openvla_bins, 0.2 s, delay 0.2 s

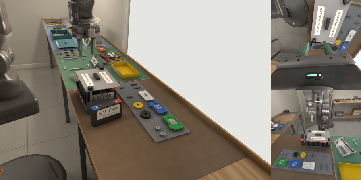R -218 -169 868, -8 87 48, 76 -26 59, 49. Base. Camera 1433, 8 -87 -48

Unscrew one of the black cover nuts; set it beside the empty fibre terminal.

130 143 127 123 186 160 93 128 128 128
